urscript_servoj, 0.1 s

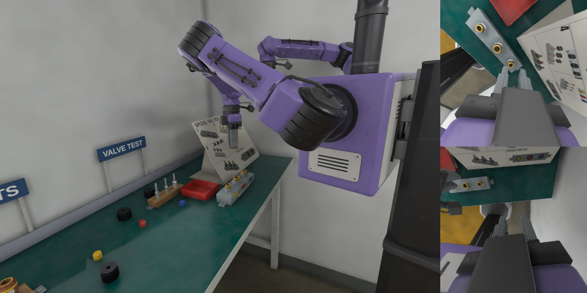R joints 138 43 66 100 -16 -117 67, 460 -181 347, 0 0 -100, 39 -92 0, 31. L joints 127 16 56 96 -32 -80 145, 480 31 186, 1 -1 -100, 87 -50 1, 24. Torso joints 711. Base. Camera -122 651 419, 71 -65 -27, -68 -73 -5
servoj([2.4099, 0.7515, 1.1467, 1.7496, -0.2849, -2.0345, 1.1765]) # right
rq_move(171) # right
servoj([2.2143, 0.2719, 0.9697, 1.6716, -0.5514, -1.3911, 2.5287]) # left
rq_move(189) # left
set_torso([0.711])
set_base([0.000, 0.000, 0.0000])

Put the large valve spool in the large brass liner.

servoj([2.2126, 0.3771, 0.9414, 1.5984, -0.5242, -1.4882, 2.4121]) # left
set_base([0.000, 0.000, -0.0003])
